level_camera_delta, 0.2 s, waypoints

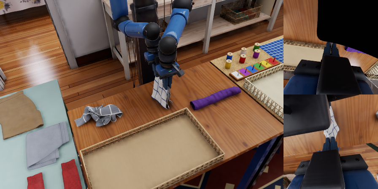R 29 724 889, 8 98 -18, -92 1 -39, 6. L 70 725 795, 0 100 -1, 92 1 39, 8. Base. Camera 872, -5 70 72, 100 7 0

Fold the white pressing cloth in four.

R509495501499488502501 L519496506499488502501 B500500500
